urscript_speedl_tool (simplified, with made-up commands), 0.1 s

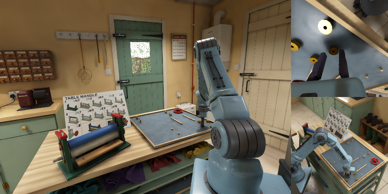R 363 391 855, 0 100 -1, -38 -1 -93, 34. Base. Camera 1291, -1 21 98, 100 6 0

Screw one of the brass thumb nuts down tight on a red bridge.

speedl(in_tool([0.002, -0.002, 0.045, 0.00, 0.00, 0.00]), a=5)
rq_move(133)
set_base([0.000, 0.000, 0.00])
